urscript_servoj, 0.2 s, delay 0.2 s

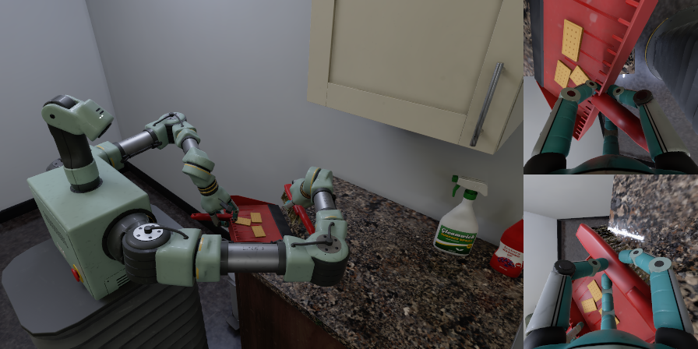R joints 82 48 -81 94 -98 60 -36, 603 -151 107, 33 60 -73, -36 -64 -68, 25, tips 0 -12 141, 23 9 145, -23 6 145. L joints 93 10 -92 125 -138 105 -74, 379 -47 80, 25 -12 -96, -90 -40 -19, 1, tips 0 3 145, 11 -8 145, -7 -3 146. Torso joints 389. Camera -151 -754 810, 60 60 -53, 70 -71 -2
servoj([1.4272, 0.8404, -1.4158, 1.6465, -1.7142, 1.0545, -0.6276]) # right
rq_move(211) # right
set_thumb([0.000, -0.012, 0.141]) # right
set_index([0.023, 0.009, 0.145]) # right
set_middle([-0.023, 0.006, 0.145]) # right
servoj([1.6282, 0.1660, -1.6108, 2.1814, -2.4109, 1.8329, -1.2945]) # left
rq_move(254) # left
set_thumb([0.000, 0.003, 0.145]) # left
set_index([0.011, -0.008, 0.145]) # left
set_middle([-0.007, -0.003, 0.146]) # left
set_torso([0.389])

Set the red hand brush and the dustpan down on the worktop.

servoj([1.4089, 0.8996, -1.3946, 1.4371, -1.6483, 1.0866, -0.7874]) # right
rq_move(238) # right
set_thumb([0.000, -0.011, 0.141]) # right
set_index([0.004, 0.003, 0.137]) # right
set_middle([-0.004, 0.003, 0.137]) # right
servoj([1.5909, 0.1153, -1.6487, 2.0103, -2.4616, 1.6714, -1.4481]) # left
rq_move(181) # left
set_thumb([0.000, -0.026, 0.122]) # left
set_index([-0.023, 0.016, 0.111]) # left
set_middle([0.026, 0.019, 0.112]) # left
